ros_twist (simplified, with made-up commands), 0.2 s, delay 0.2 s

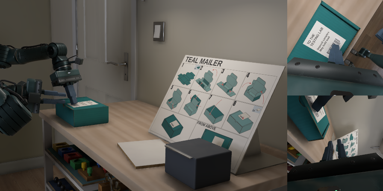R 433 -109 962, 97 -19 -14, 13 -4 99, 14. L 508 -17 928, 16 -40 -90, -94 -34 -1, 0. Base. Camera 43 -1301 1204, 51 84 -18, 86 -52 1

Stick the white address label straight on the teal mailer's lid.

right_twist: {linear: {x: -0.025, y: -0.124, z: 0.124}, angular: {x: -0.01, y: -0.02, z: 0.00}}
right_gripper: {position: 0.052}
left_twist: {linear: {x: -0.011, y: 0.088, z: 0.179}, angular: {x: 0.00, y: 0.00, z: 0.00}}
left_gripper: {position: 0.027}
cmd_vel: {linear: {x: 0.000, y: 0.000}, angular: {z: 0.00}}
